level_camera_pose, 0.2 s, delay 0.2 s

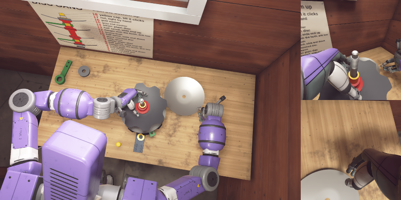R 268 1270 277, -37 77 52, 45 64 -62, 14, tips 15 33 124, 24 61 125, 6 62 125, -10 40 66. L -40 1069 265, 51 84 -21, -32 -4 -95, 65, tips 15 3 125, 20 -97 126, 5 -57 111, -10 -40 65. Base. Camera 1349, 0 97 26, 100 0 0
R567818319463577552545564438014t500500500i500500500m500500500r500500500 L490767316551584479468496405065t500500500i500500500m500500500r500500500 B500500500

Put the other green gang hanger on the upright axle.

R567818319462577552545564438014 L491767316551583479468496405096t500509498i504491498m501451515r500500501
